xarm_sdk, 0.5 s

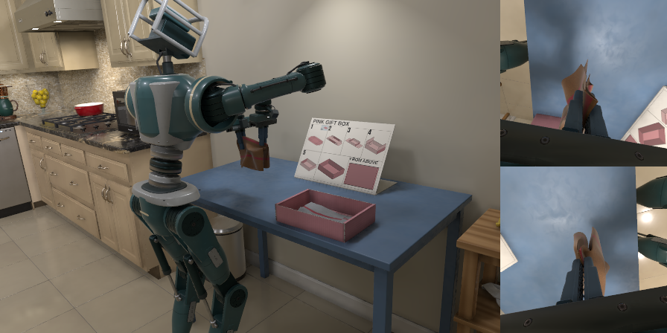R 363 -106 1034, -1 8 -100, -100 0 1, 4. L 357 9 1004, -1 -22 -98, 100 1 -1, 5. Base. Camera -702 -1204 1374, 64 72 -28, 73 -68 -7
right.set_servo_cartesian([363.0, -105.5, 1033.8, 179.7, 4.7, -90.2])
right.set_gripper_position(31)
left.set_servo_cartesian([356.7, 9.3, 1003.5, -179.4, 12.8, 90.8])
left.set_gripper_position(41)
base.move(0.0, 0.0, 0.0)

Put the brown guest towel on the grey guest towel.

right.set_servo_cartesian([355.0, -113.2, 1024.3, 179.7, 4.8, -89.7])
right.set_gripper_position(0)
left.set_servo_cartesian([352.7, 6.4, 1012.3, -179.3, 4.9, 90.0])
left.set_gripper_position(34)
